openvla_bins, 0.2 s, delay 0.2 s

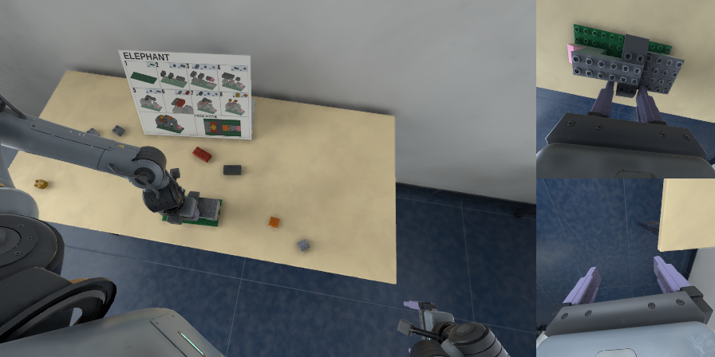R 366 374 634, 0 36 93, 7 -93 36, 94. L -250 113 792, 0 36 93, 99 9 -4, 41. Base. Camera 863, 0 -36 -93

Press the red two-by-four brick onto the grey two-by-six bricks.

128 128 128 128 128 128 255 128 121 115 128 123 115 124 128 128 128
